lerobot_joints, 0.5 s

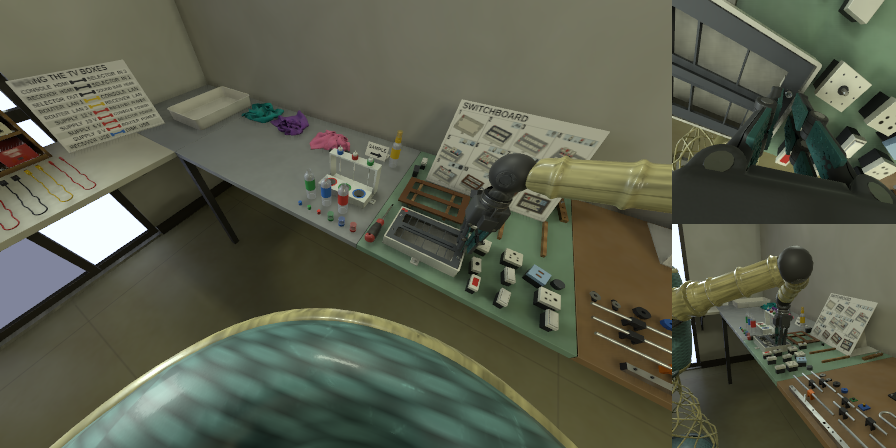R joints 120 50 51 121 -74 -72 -118, 596 -223 59, -13 0 -99, -4 -100 0, 15. Torso joints 579. Base. Camera 123 23 602, 60 20 -77, 31 -95 0
{"j1.pos": 119.8, "j2.pos": 50.3, "j3.pos": 51.3, "j4.pos": 121.2, "j5.pos": -74.1, "j6.pos": -71.6, "j7.pos": -117.5, "grip.pos": 13, "t1.pos": 578.5, "forward.pos": 0.0, "left.pos": 0.0, "turn_left.pos": 0.0}

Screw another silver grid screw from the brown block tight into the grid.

{"j1.pos": 118.2, "j2.pos": 50.1, "j3.pos": 53.2, "j4.pos": 121.6, "j5.pos": -80.2, "j6.pos": -76.5, "j7.pos": -168.4, "grip.pos": 13, "t1.pos": 579.6, "forward.pos": 0.0, "left.pos": 0.0, "turn_left.pos": 0.0}
